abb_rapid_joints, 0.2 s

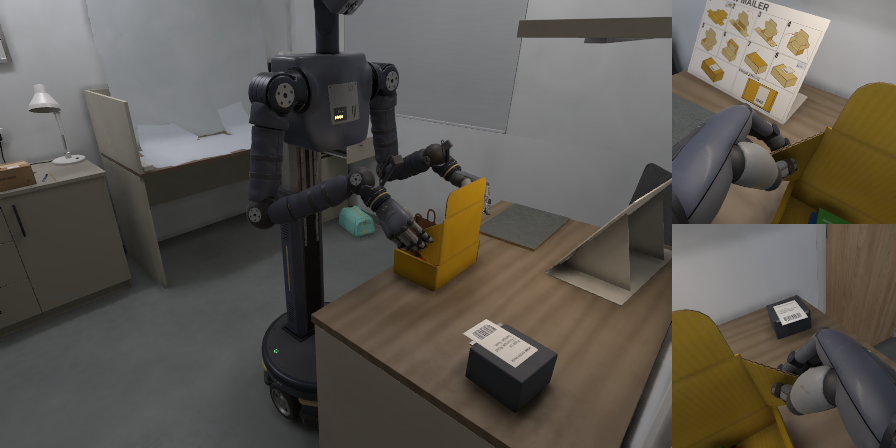R joints 1 16 -22 123 -13 -64 89, 525 -130 974, 53 51 -68, 73 -68 5, 0, tips 15 39 124, 21 50 126, 3 51 125, -12 51 122, -28 49 110. L joints -1 10 -18 122 -10 -62 80, 529 125 973, 51 -53 -68, -75 -66 -5, 0, tips 16 -39 124, 20 -51 124, 8 -50 125, -13 -49 122, -28 -86 110. Torso joints 788. Base. Camera 1002 -909 1442, -64 63 -43, 70 71 -1
T_ROB_R: MoveAbsJ [0.6,15.8,-22.5,123.0,-12.5,-64.2,89.2], vmax, fine, tool0;
T_ROB_R: g_MoveTo 0.0;
T_ROB_R: Set_thumb [15.3,39.0,123.7];
T_ROB_R: Set_index [20.8,50.2,125.5];
T_ROB_R: Set_middle [3.3,50.8,124.8];
T_ROB_R: Set_ring [-12.2,51.0,121.9];
T_ROB_R: Set_little [-27.9,49.2,109.6];
T_ROB_L: MoveAbsJ [-0.8,10.1,-18.0,122.0,-10.2,-62.2,80.3], vmax, fine, tool0;
T_ROB_L: g_MoveTo 0.0;
T_ROB_L: Set_thumb [16.5,-39.0,123.9];
T_ROB_L: Set_index [20.2,-50.7,124.2];
T_ROB_L: Set_middle [8.1,-50.2,125.1];
T_ROB_L: Set_ring [-13.4,-48.9,122.0];
T_ROB_L: Set_little [-28.0,-85.7,109.7];
Set_torso [787.5];
Set_base [0.0,0.0,0.0];

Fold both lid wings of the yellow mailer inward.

T_ROB_R: MoveAbsJ [0.5,11.0,-27.0,122.4,-24.8,-70.7,97.3], vmax, fine, tool0;
T_ROB_R: Set_thumb [20.7,77.4,101.5];
T_ROB_R: Set_index [18.7,25.7,112.5];
T_ROB_R: Set_middle [5.3,41.2,118.9];
T_ROB_R: Set_ring [-11.3,44.4,118.7];
T_ROB_R: Set_little [-27.8,49.2,109.6];
T_ROB_L: MoveAbsJ [-1.6,5.4,-22.4,121.8,-24.0,-66.8,90.0], vmax, fine, tool0;
T_ROB_L: g_MoveTo 0.3;
T_ROB_L: Set_thumb [20.7,-77.4,100.9];
T_ROB_L: Set_index [19.0,-31.7,114.1];
T_ROB_L: Set_middle [5.0,-38.5,117.6];
T_ROB_L: Set_ring [-11.3,-41.0,118.1];
T_ROB_L: Set_little [-27.9,-85.7,109.7];
Set_torso [786.7];
Set_base [0.1,0.0,0.0];
